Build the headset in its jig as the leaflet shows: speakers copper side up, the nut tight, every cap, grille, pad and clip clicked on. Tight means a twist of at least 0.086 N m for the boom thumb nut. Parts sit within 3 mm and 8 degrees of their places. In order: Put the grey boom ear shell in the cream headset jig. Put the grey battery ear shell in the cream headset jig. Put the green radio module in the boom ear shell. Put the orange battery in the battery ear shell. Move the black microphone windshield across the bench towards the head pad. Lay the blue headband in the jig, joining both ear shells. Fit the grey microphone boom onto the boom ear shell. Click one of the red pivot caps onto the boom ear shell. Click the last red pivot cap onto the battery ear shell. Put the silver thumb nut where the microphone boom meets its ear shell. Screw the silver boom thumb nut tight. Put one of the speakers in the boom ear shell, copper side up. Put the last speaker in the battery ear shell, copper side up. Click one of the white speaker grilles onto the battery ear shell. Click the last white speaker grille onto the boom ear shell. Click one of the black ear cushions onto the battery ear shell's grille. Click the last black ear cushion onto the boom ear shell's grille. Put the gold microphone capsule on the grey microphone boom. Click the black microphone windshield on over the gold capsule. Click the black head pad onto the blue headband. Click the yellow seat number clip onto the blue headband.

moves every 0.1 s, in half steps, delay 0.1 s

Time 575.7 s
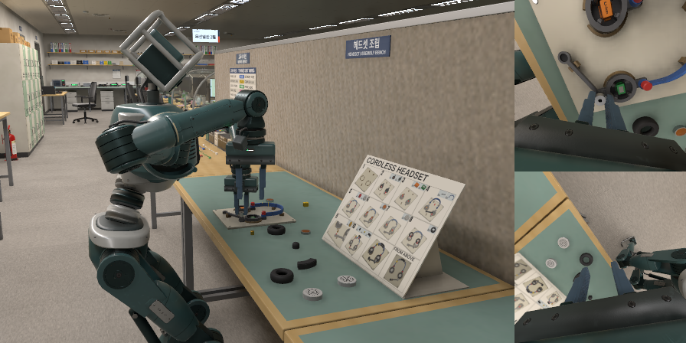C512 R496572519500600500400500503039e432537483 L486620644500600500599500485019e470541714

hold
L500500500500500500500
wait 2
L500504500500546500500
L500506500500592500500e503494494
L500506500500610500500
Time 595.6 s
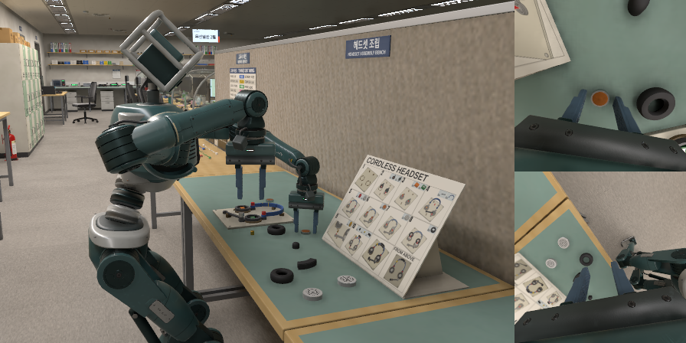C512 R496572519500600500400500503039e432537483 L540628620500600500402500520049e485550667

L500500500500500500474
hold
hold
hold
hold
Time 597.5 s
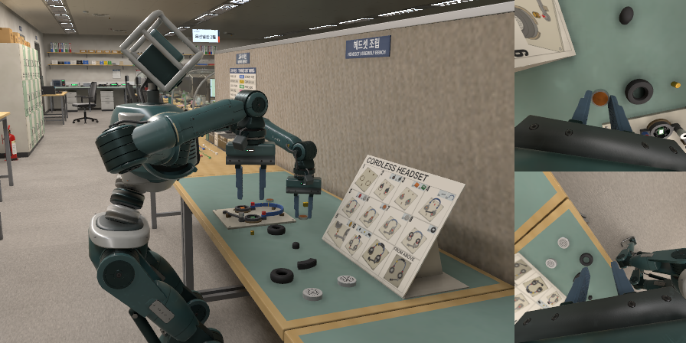C512 R497572518500600500400500503039e432537483 L536614623500600500401500513030e485540674

L404492563500468502500
L403500563500468502500
L403502563502468502500
L403506563502468502500
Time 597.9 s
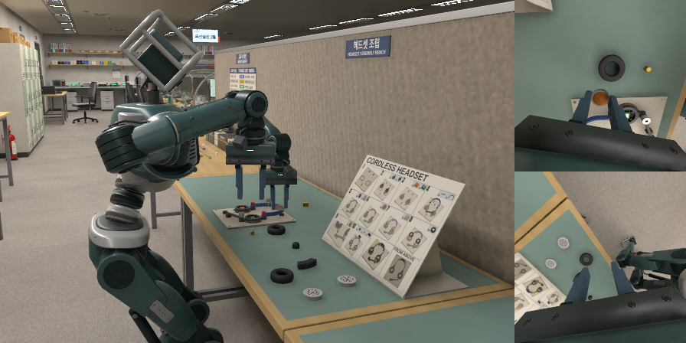C512 R497572519500600500400500503039e432537483 L516611635501600500400501491030e478528694

L410514558500470502500
L435526543500478502500e474488538
L465534522500488502500
L486532508
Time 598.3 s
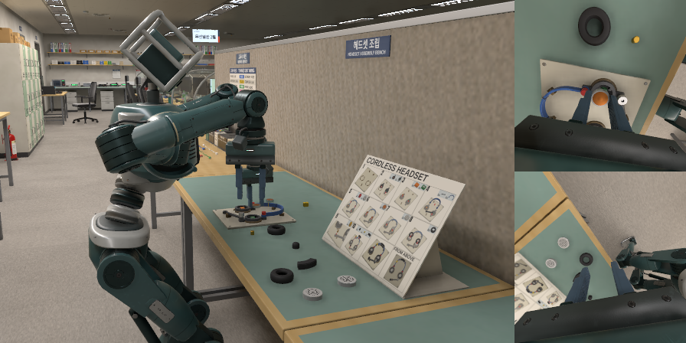C512 R496572519500600500400500503039e432537483 L498614647501600500405501470030e471522706

L496524501
L500514500
L500508500
hold
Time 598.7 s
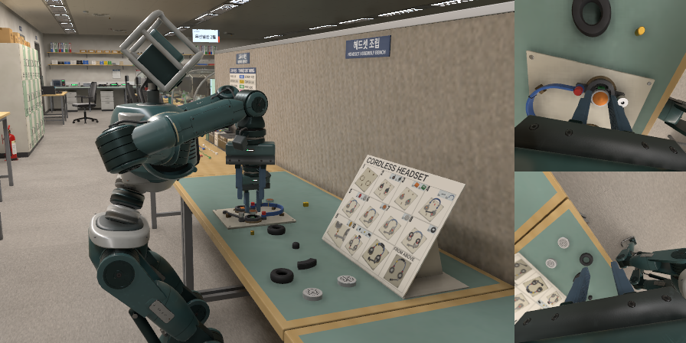C512 R496572519500600500400500503039e432537483 L496619648500600500405500468030e471525706

hold
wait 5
L500504500
L500510502
L500512502
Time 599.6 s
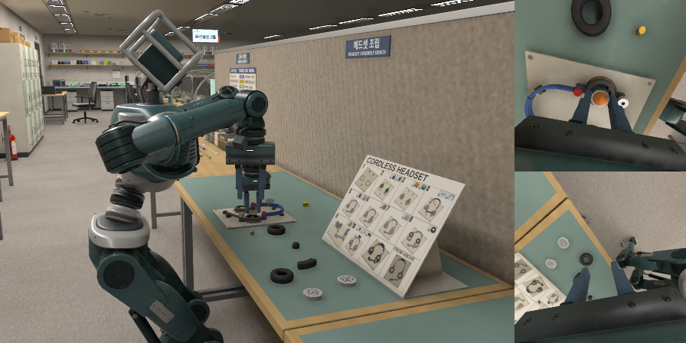C512 R496572519500600500400500503039e432537483 L496620648500600500405500468030e472525706

L500508500
L500508498
L500508500
hold
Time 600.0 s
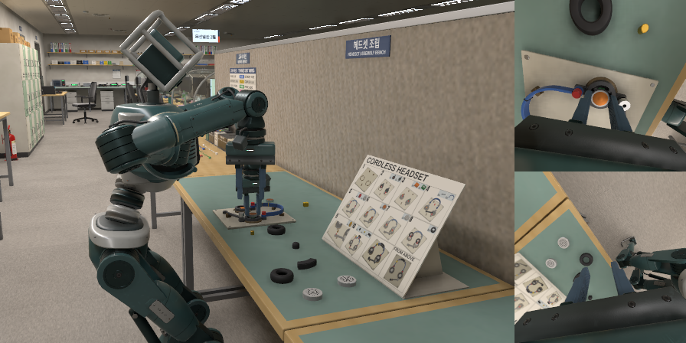C512 R496572519500600500400500503039e432537483 L496622648500600500405500469030e472526706

hold
hold
L500500500500500500510
L500500500500500500507
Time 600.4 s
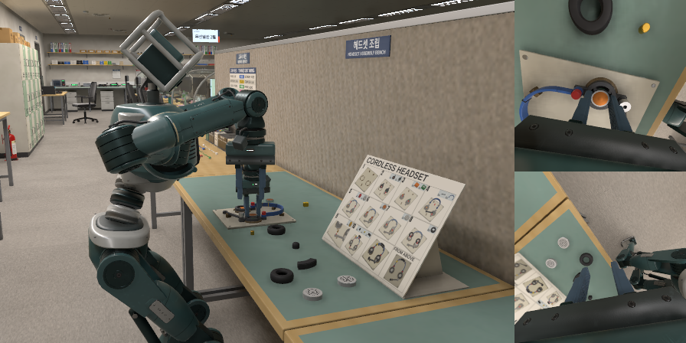C512 R496572519500600500400500503039e432537483 L496623648500600500405500468032e472527706

hold
hold
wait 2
L500476500
L502454502500500500512
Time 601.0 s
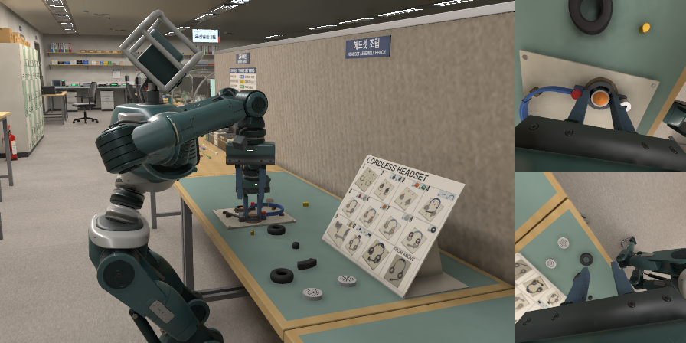C512 R496572519500600500400500503039e432537483 L496623648500600500405500468037e472527706

L504448519500496500500
L510458543502492500500
L520474577500486500500
L527488605500478500500e447496563
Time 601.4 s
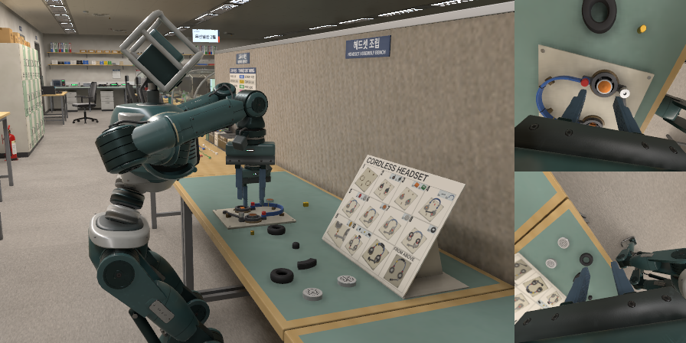C512 R496572519500600500400500503039e432537483 L497613652500600500406500466049e467522711

L529496617500476500500e446502561
L528498619500476500500e449510553
L529500617500476500500e448532557
L530500618502474500500e451536552
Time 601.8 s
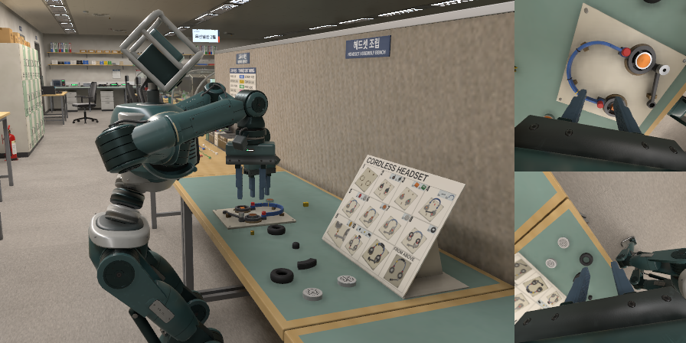C512 R496572519500600500400500503039e432537483 L502611676500600499413500451049e456522724

L530502620502474500500e460526537
L530504618502476500500
L529514615500476500500e473532525
L526528607500476500500e482542521
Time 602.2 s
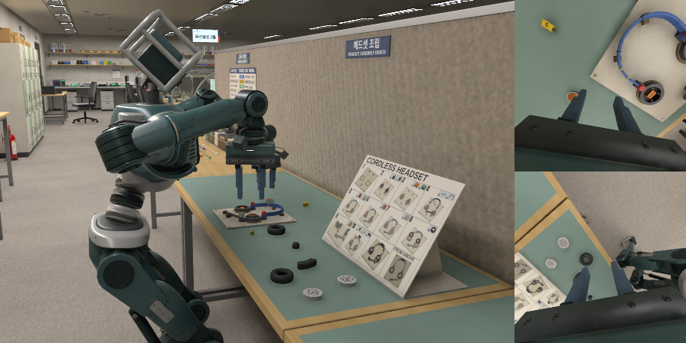C512 R496572519500600500400500503039e432537483 L509612701500600500424500435049e447529733

L515542570502482500500
L507548530502490498500
L503538505
L502528500
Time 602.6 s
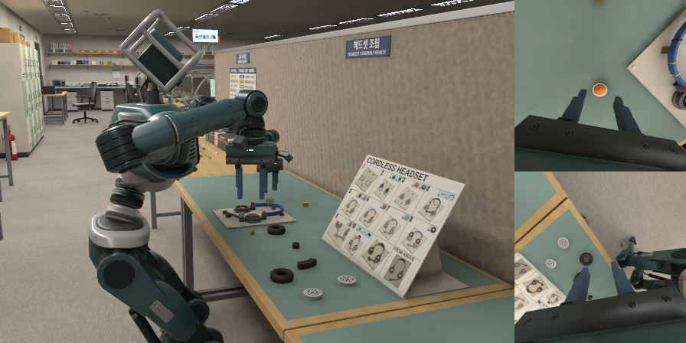C512 R497572519500600500400500503039e432537483 L512619717500600500433500426049e445536735

L502514498500500500500
L500508498
hold
hold
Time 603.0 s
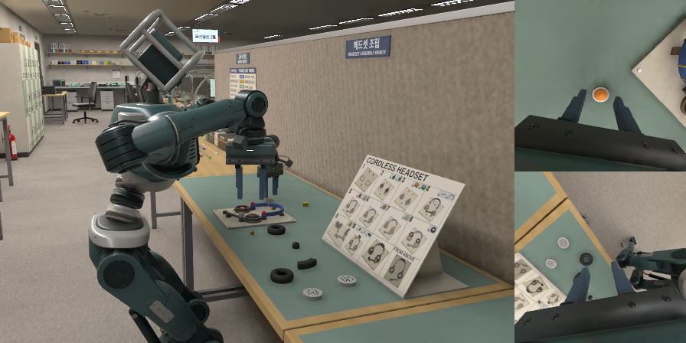C512 R496572519500600500400500503039e432537483 L512623717500600500433500425049e446538735

hold
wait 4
L500510500
L500520500
L498522500
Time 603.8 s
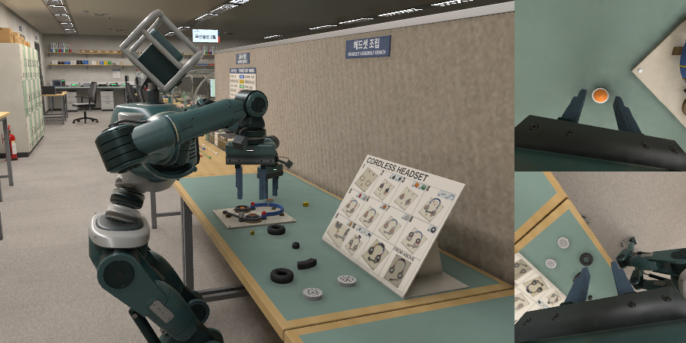C512 R496572519500600500400500503039e432537483 L512625717500600500433500425049e446538735

L498516500
L500508500
hold
hold
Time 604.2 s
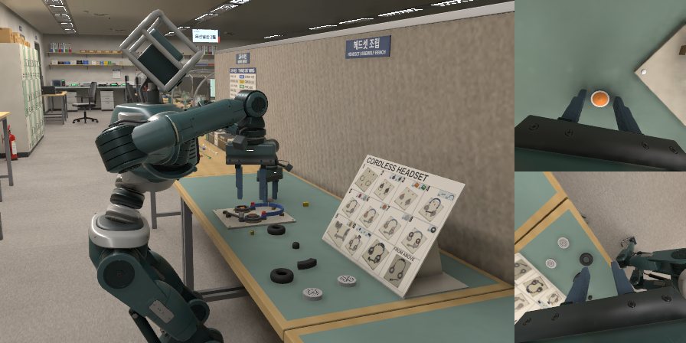C512 R496572519500600500400500503039e432537483 L512628717500600500433500425049e447540735

L500500500500500500474
hold
hold
hold
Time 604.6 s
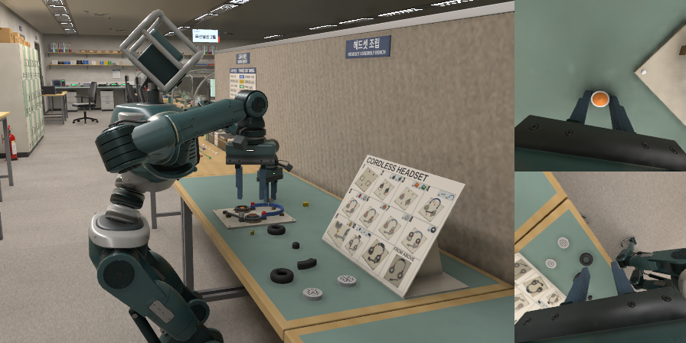C512 R496572519500600500400500503039e432537483 L512628717500600500433500425031e447540735

hold
hold
hold
L500500502500500500490
hold
L500500500
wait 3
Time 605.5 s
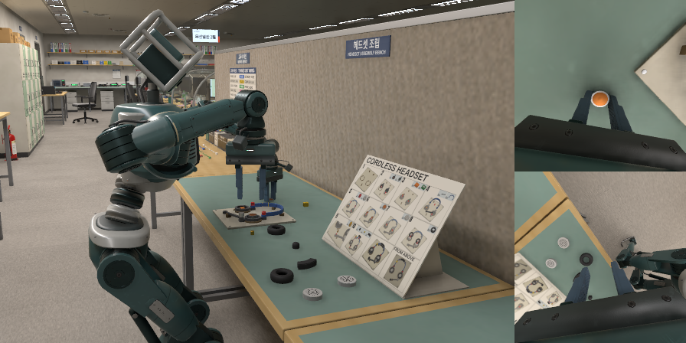C512 R496572519500600500400500503039e432537483 L512628717500600500433500425030e447540735

L500480500
L498460500
L495440493500506500500
L487434481500512500500
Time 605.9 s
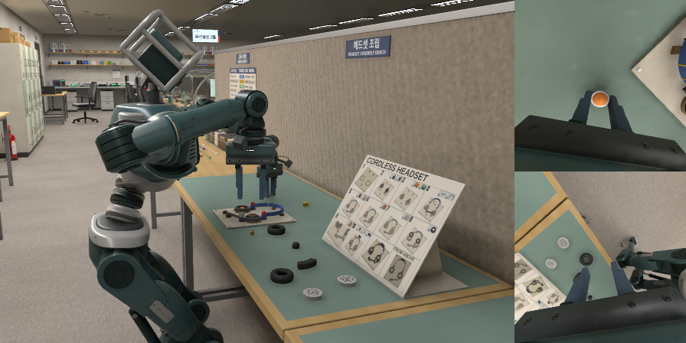C512 R496572519500600500400500503039e432537483 L512622717500600500433500426030e446538735

L465444447500522500500
L442462411500532502500e479468504
L429482393500538502500e490472498
L426494388500540502500
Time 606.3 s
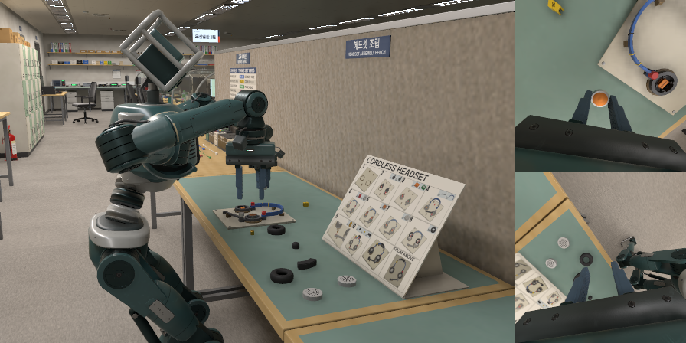C512 R496572519500600500400500503039e432537483 L503611703500600500420500440030e441532737

L425506390500538500500
L428512395500536500500
L448524423500528502500
L472534456498516502500
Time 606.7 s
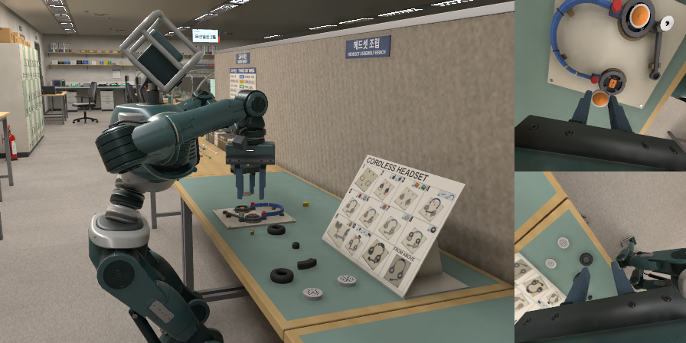C512 R496572519500600500400500503039e433537483 L488613681501600501407501464030e443529735

L489534482
L497524495
L500514500500500500500
L500508500
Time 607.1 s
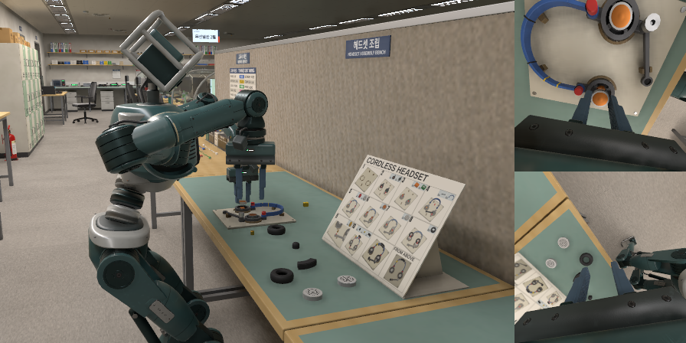C512 R496572519500600500400500503039e433537483 L486619677500600500405500468030e448532733

hold
hold
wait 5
L500504500
L500508500
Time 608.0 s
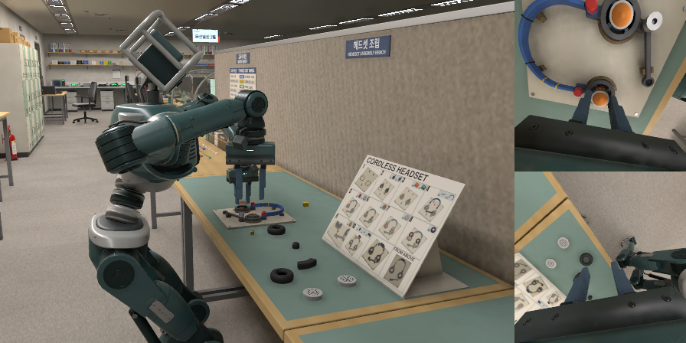C512 R496572519500600500400500503039e432537483 L486620677500600500405500468030e448533733

L500510500
L500510500
L500508500
L500508500
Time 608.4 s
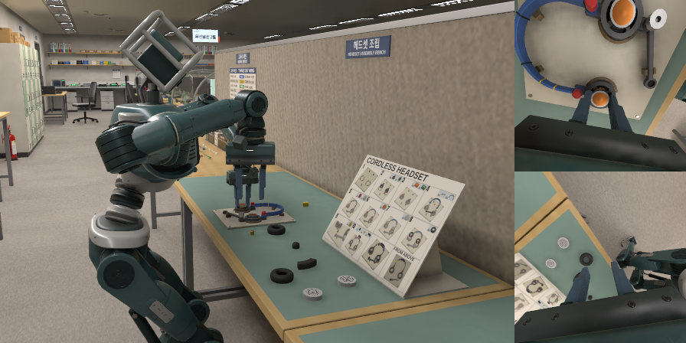C512 R496572519500600500400500503039e432537483 L486622677500600500405500468030e448534733

hold
hold
hold
L500500500500500500510
L500500500500500500507
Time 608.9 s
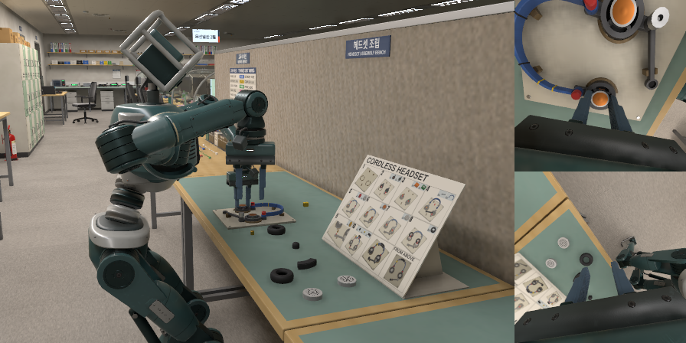C512 R496572519500600500400500503039e432537483 L486622677500600500405500468030e449534733

hold
hold
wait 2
R519520496500502500525e504482503 L500476500e496480499
R539544489e516478501 L498452502
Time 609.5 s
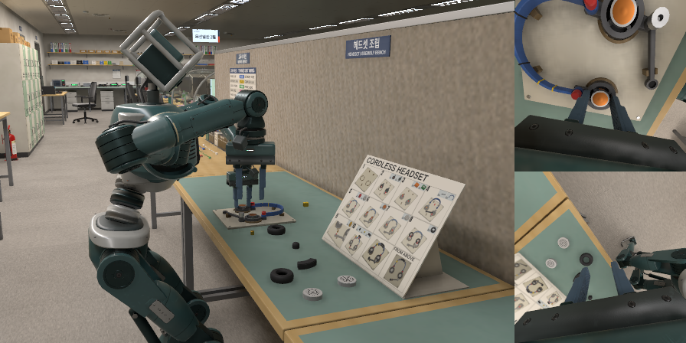C512 R496572519500600500400500503039e432537483 L486622677500600500405500468037e449534733

R558564483500506500500e537486499 L488444510500492500500
R569574481500510500500e552500496 L473450525500482500500
R573580481498510500500e564510496 L452454548500462500500
R575582482498510498500e562520496 L432458567500446502500
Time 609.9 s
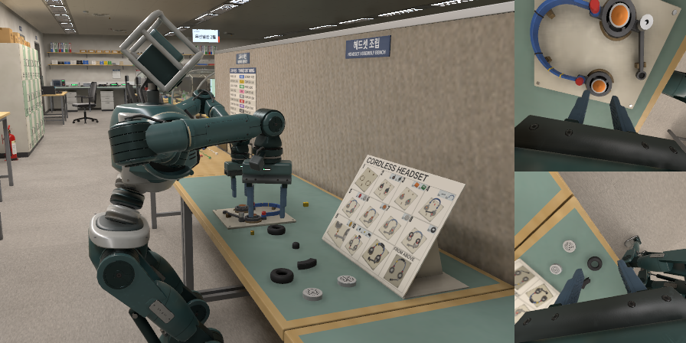C512 R508584516499600501400499507064e440534483 L483612679500600500407500462037e442528735

R575584480500510498500 L420462576500438502500e358538548
R575584480500510498500 L418464578500436500500
R568588483498510498500 L418468578502434500500
R558588485498510498500 L420468576502436502500
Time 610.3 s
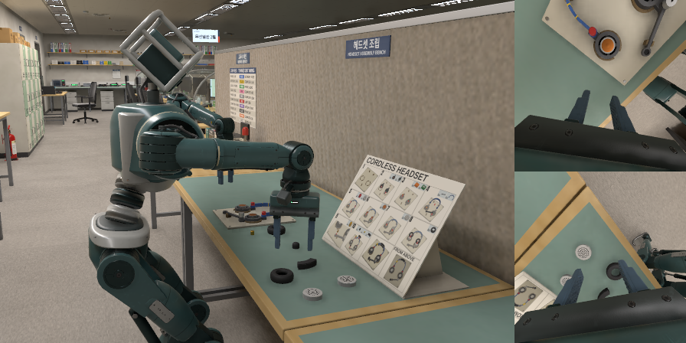C512 R524602512499600501401499514064e454539483 L467603694501600499432500427037e412535745

R537576489498508500500 L418466580502436502500
R515556495 L418466578502436502500
R504538499500502498500 L418466580500434502500
R502526498 L418468580500436502500e404564447
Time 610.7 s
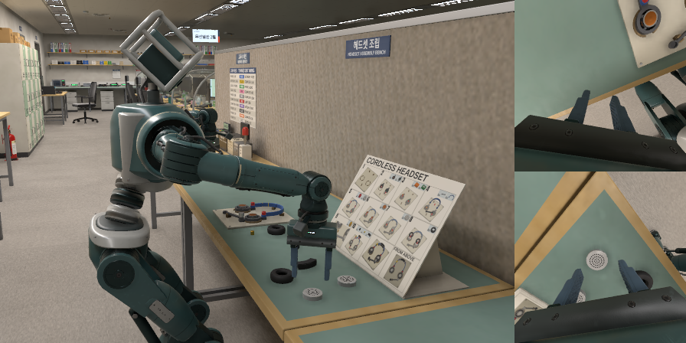C512 R532618510499600500402499520064e464544485 L450596710501600500473500404037e382552741

R502514500 L418468578502436502500e414528447
R500508500 L420468576501438504500e422500451
L435474561502456502500e443488459
L455482544502474502500e461486472
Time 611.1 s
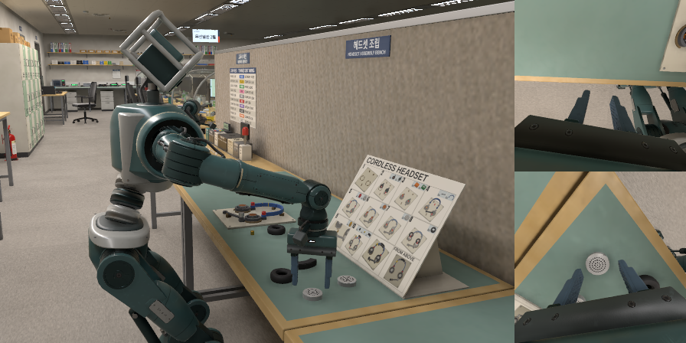C512 R532622510500600500402500520064e464544485 L432589726501600499520499402037e362561730

L477490524e482488488
hold
hold
hold
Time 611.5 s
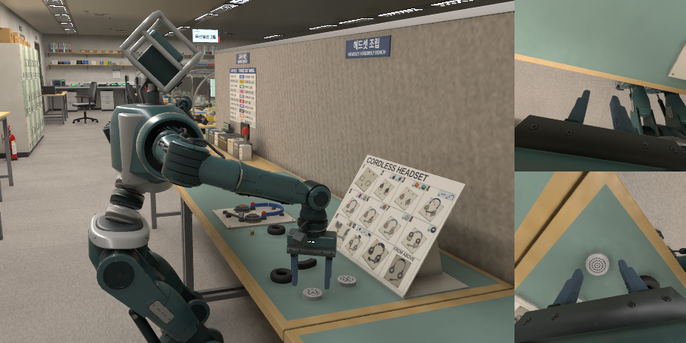C512 R532623510500600500402500520064e464545485 L426586732500600500531500405037e357559726

hold
R505510497
R509520496
R507526495
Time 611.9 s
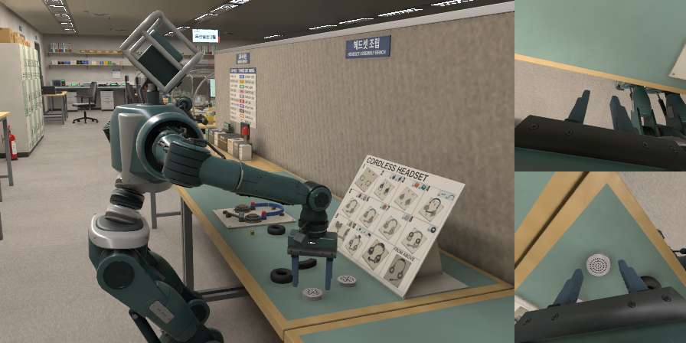C512 R533624509500600500402500520064e464545485 L426586732500600500531500405037e357559726

R502526498
R500516500
R500506500
hold
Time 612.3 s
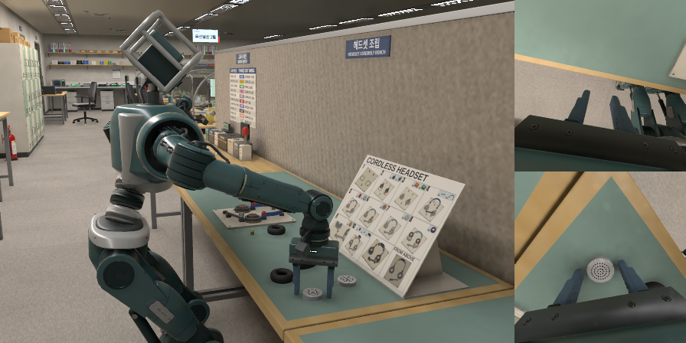C512 R533628509500600500402500520064e466546485 L426586732500600500531500405037e357559726

R500500500500500500471
hold
hold
hold
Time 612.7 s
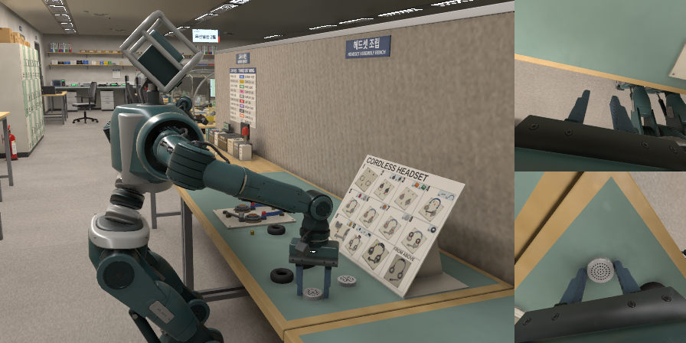C512 R533628509500600500402500520047e466546485 L426586732500600500531500405037e357559726

hold
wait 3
R500480500
R500460502
R499442506500496500500
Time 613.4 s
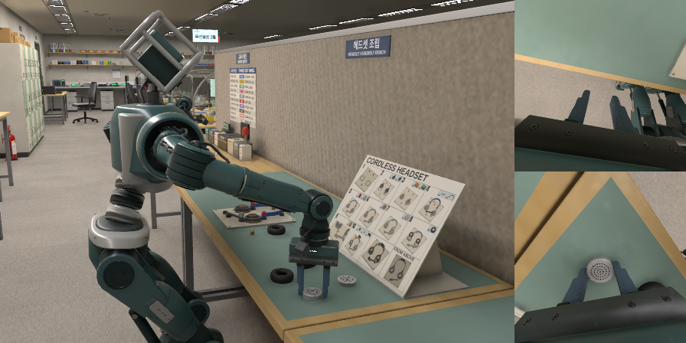C512 R533627509500600500402500520045e466546485 L426586732500600500531500405037e357559726

R494434519500490500500
R483442558500482500500
R473458597500476500500
R469480618500472502500
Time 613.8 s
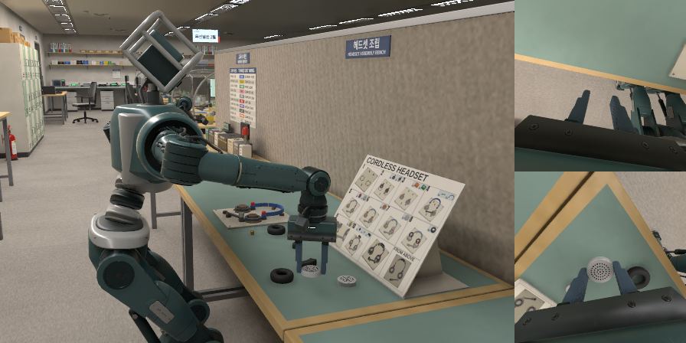C512 R531614515500600500401500513045e463544485 L426586732500600500531500405037e357559726

R468494626500470502500
R465502628500470500500
R465502628502470500500
R466502626502470502500e578536537
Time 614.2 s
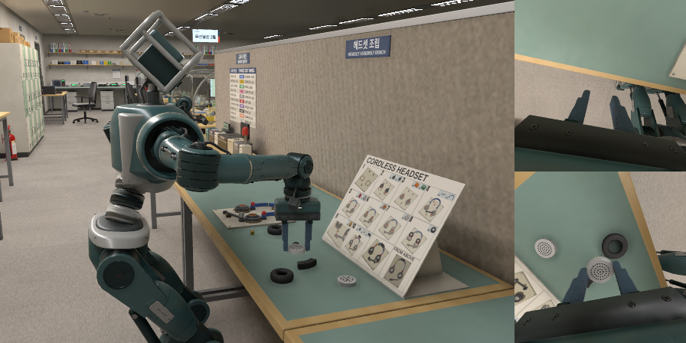C512 R524611541500600499400500491045e472548487 L426586732500600500531500405037e357559726

R466502626500470502500
R466500626500472500500
R466500626502472500500
R468500626502470500500
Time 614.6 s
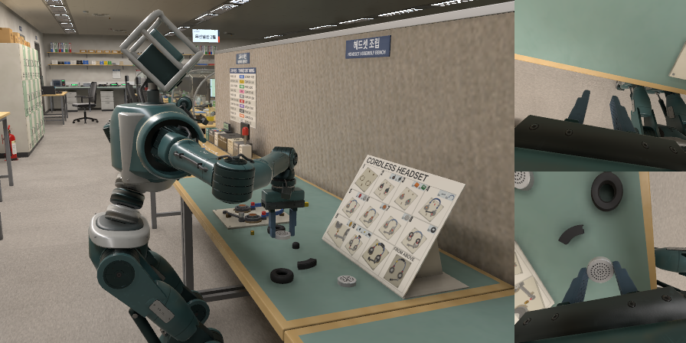C512 R516611568500600499405500469045e490557498 L426586732500600500531500405037e357559726

R466500626500470500500
R466500626500470500500
R466500626502470500500
R466502626502470500500
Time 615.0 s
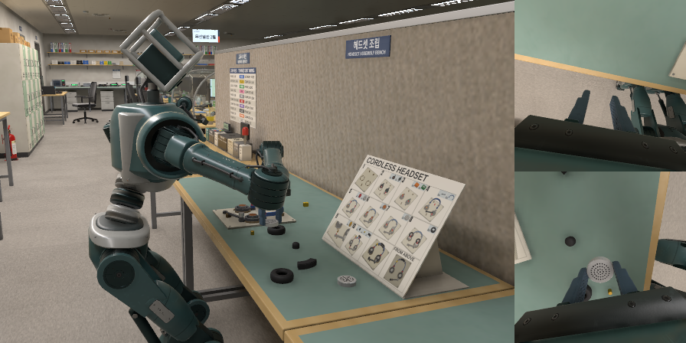C512 R509611595500600499414500449045e508567521 L426586732500600500531500405037e357559726

R468500626502472500500e544504633
R465500628502472500500e536480633
R466500626502470500500e522478632
R466500626502470500500
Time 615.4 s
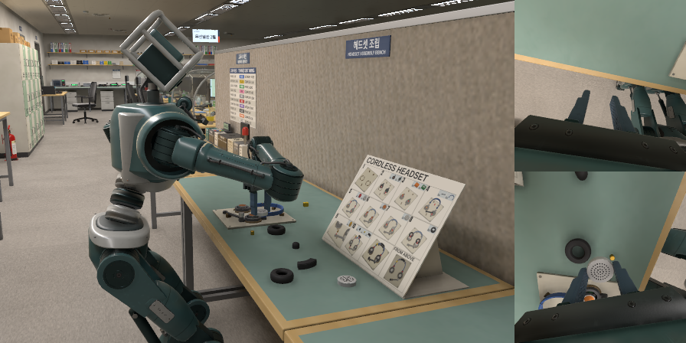C512 R501611622500600499427499432045e518568550 L426586732500600500531500405037e357558726

R465500628502470500500
R468500626502470500500
R468500626502470500500
R468502626502470500500
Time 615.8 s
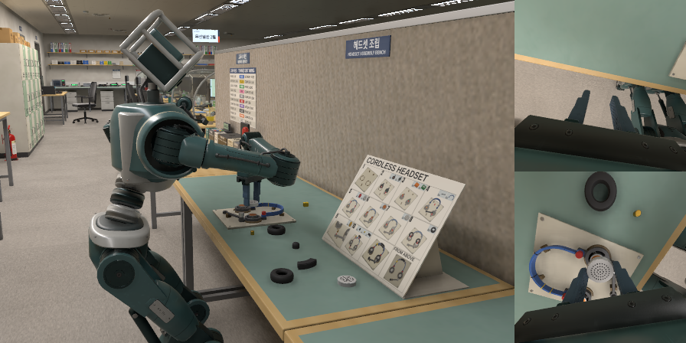C512 R493611649500600499444499417045e517565578 L426586732500600500531500405037e357558726

R469504620502472498500
R477512591502480498500
R485520558502488500500
R495522528
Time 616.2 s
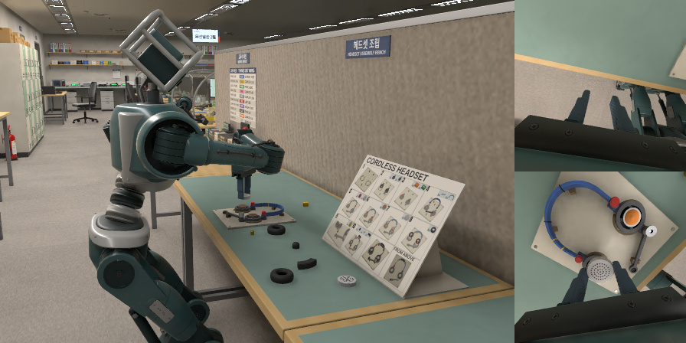C512 R486612674500600499461499408045e507563601 L426586732500600500531500405037e357558726

R500520508502498500500
R502516500
R502508498
hold
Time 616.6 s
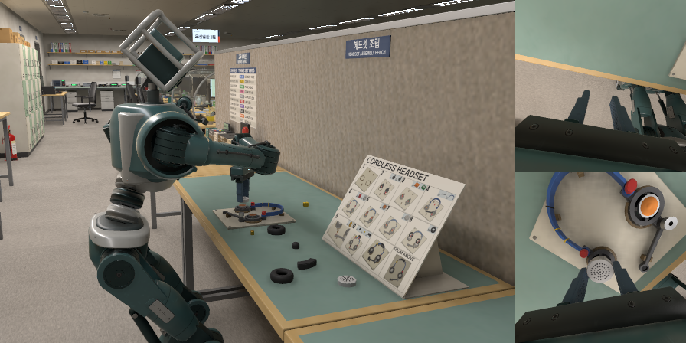C512 R485617677500600500464500407045e505564604 L426586732500600500531500405037e357558726

hold
R500500500
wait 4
R498510500
R496520497
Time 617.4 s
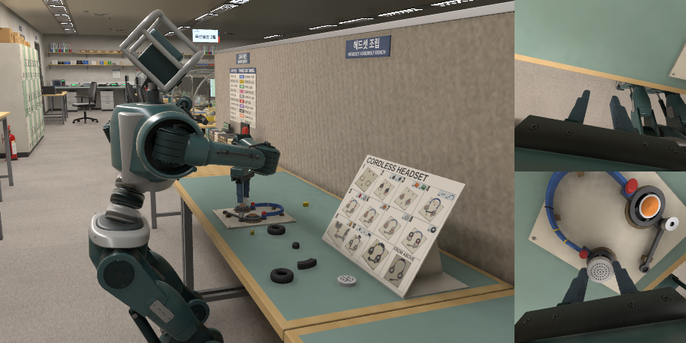C512 R486617677500600500464500407045e505564604 L426586732500600500531500405037e357558726

R496518497
R498512500
R500512500
R500514500
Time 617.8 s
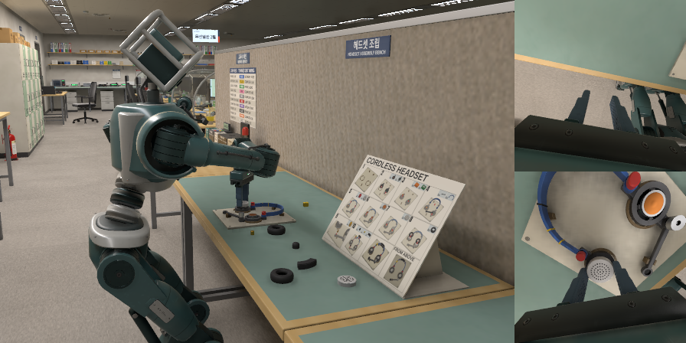C512 R485620677500600500463500407045e505566604 L426586732500600500531500405037e357558726

hold
R500502500
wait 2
R500508500
R500514500
R500520500
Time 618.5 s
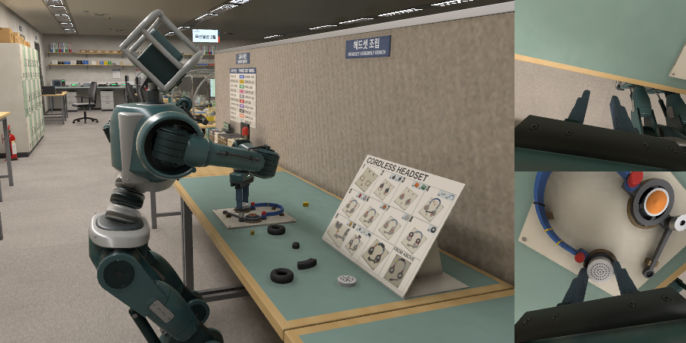C512 R485622677500600500464500407045e504567604 L426586732500600500531500405037e357558726

R500524500
R500524500
R500522500
R500516500
R500508500
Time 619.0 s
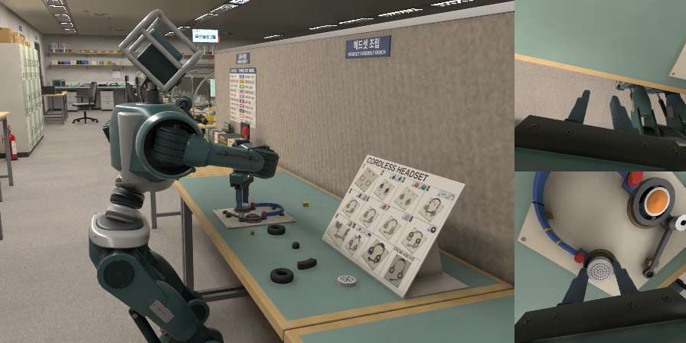C512 R485622677500600500464500407045e504567604 L426586732500600500531500405037e357558726

R500500500
R500494500
hold
hold
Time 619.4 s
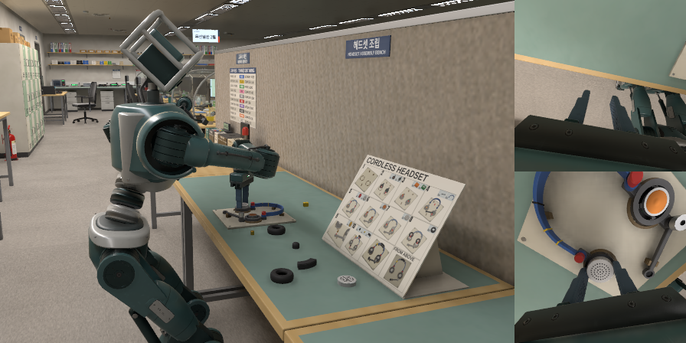C512 R485622677500600500464500407045e505567604 L426586732500600500531500405037e357559726

hold
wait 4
R500502500
R500504500500500500512
hold
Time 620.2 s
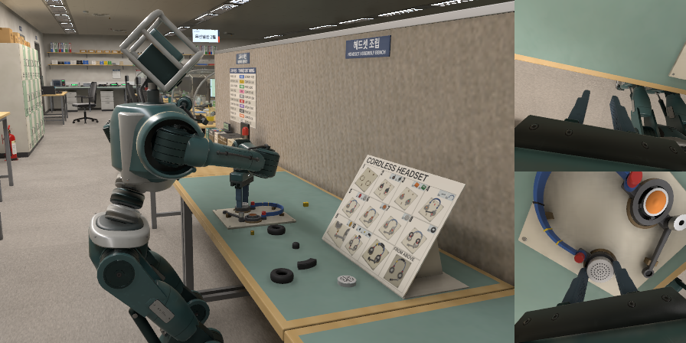C512 R485622677500600500464500407045e505567604 L426586732500600500531500405037e357558726

hold
hold
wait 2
R500476500e502494500
R503454496500502500507e507484497
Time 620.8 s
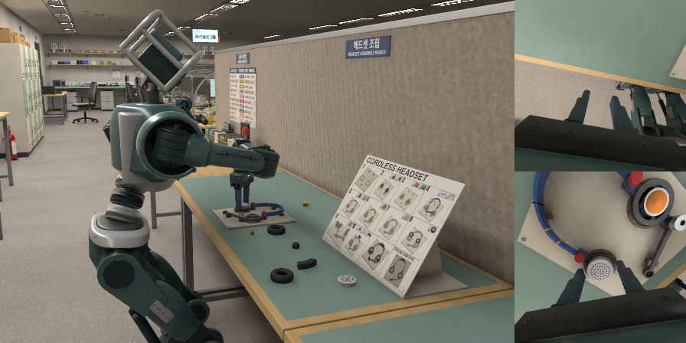C512 R485622677500600500464500407057e505567604 L426586732500600500531500405037e357558726

R510450478500506500500e518482481
R521460453500510500500e531488457
R538476420500518500500e542500427
R551490392500528500500
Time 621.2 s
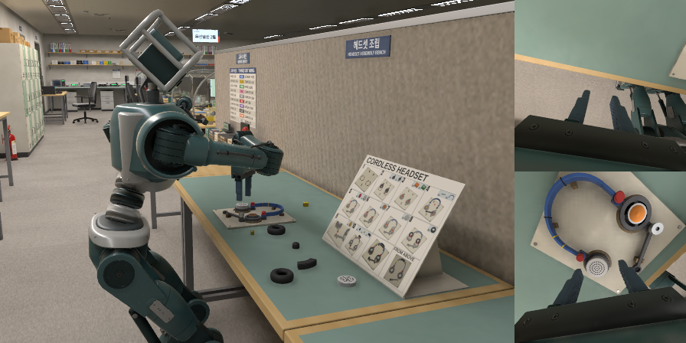C512 R487612672500600500460500408064e508564599 L426586732500600500531500405037e357559726

R555498380500532500500
R554500378498532502500
R554500378498532502500
R556500378498532500500
